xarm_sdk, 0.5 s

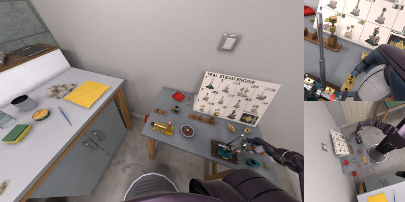R 217 -519 99, 24 42 -88, 87 -50 0, 17, tips 14 18 104, 12 57 105, 5 37 53, -9 36 47, -18 35 43. Base. Camera 126 -17 651, 66 -11 -75, -17 -99 0
arm.set_servo_cartesian([217.4, -519.5, 99.1, 179.9, -28.9, 60.3])
arm.set_gripper_position(176)
arm.move_thumb(14.4, 18.0, 104.4)
arm.move_index(12.3, 57.2, 105.0)
arm.move_middle(5.4, 37.4, 52.8)
arm.move_ring(-8.9, 35.9, 47.3)
arm.move_little(-18.2, 34.9, 42.7)
base.move(0.0, 0.0, 0.0)

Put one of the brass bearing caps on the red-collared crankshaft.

arm.set_servo_cartesian([215.0, -483.3, 89.2, 180.5, -29.2, 59.0])
arm.set_gripper_position(18)
arm.move_thumb(15.0, 31.2, 101.2)
arm.move_index(14.8, 43.9, 101.2)
arm.move_middle(5.4, 36.9, 53.4)
arm.move_ring(-9.0, 36.2, 47.2)
arm.move_little(-17.8, 34.3, 43.2)
base.move(-0.1, -0.1, 0.0)
